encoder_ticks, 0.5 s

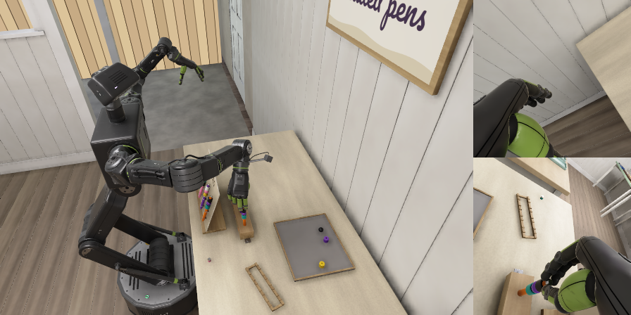R joints 114 42 -121 97 -89 109 -24, 456 -330 152, -1 -1 -100, -32 -95 1, 3, tips 13 38 124, 24 55 125, 7 56 125, -9 40 61, -21 40 55. L joints 90 93 -44 116 -88 99 -151, 339 432 347, 0 0 -100, -99 -10 0, 96, tips 15 12 123, 21 -106 124, 4 -106 125, -13 -107 122, -28 -104 102. Torso joints 415. Base. Camera 311 -1145 1035, 12 78 -62, 98 -19 -5
3341,2531,671,3148,1038,3283,1771,3,13,38,124,24,55,125,7,56,125,-9,40,61,-21,40,55,3068,3105,1551,3371,1051,3172,325,96,15,12,123,21,-106,124,4,-106,125,-13,-107,122,-28,-104,102,415,0,0,2048

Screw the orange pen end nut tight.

3277,2485,683,2853,1347,3347,2218,0,17,50,119,22,49,123,6,48,122,-10,41,57,-21,41,51,3070,3105,1553,3370,1052,3174,325,96,15,12,123,21,-106,124,4,-106,125,-13,-107,122,-28,-104,102,414,0,0,2048
